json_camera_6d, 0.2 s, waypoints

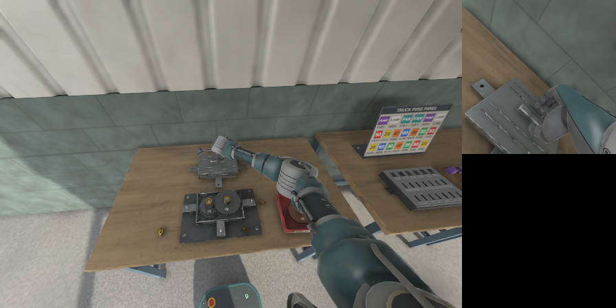R -76 22 863, 0 65 76, -23 -74 63, 33, tips 15 23 124, 21 71 126, 4 70 125, -12 71 122, -28 73 110. Base. Head -8 47. Camera 1568, 0 -68 -73
{"arm": {"position": [-0.076, 0.022, 0.863], "rotation": [-0.972, 0.177, -0.152, -0.233, -0.738, 0.633], "gripper": 0.033, "thumb": [0.015, 0.023, 0.124], "index": [0.021, 0.071, 0.126], "middle": [0.004, 0.070, 0.125], "ring": [-0.012, 0.071, 0.122], "little": [-0.028, 0.073, 0.110]}, "base": [0.000, 0.000, 0.000], "head": [-0.141, 0.819]}

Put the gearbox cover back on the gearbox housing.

{"arm": {"position": [-0.077, 0.034, 0.874], "rotation": [-0.972, 0.177, -0.152, -0.233, -0.738, 0.633], "gripper": 0.023, "thumb": [0.015, 0.028, 0.124], "index": [0.021, 0.065, 0.126], "middle": [0.004, 0.066, 0.125], "ring": [-0.012, 0.066, 0.122], "little": [-0.028, 0.069, 0.110]}, "base": [0.000, 0.000, 0.000], "head": [-0.140, 0.819]}
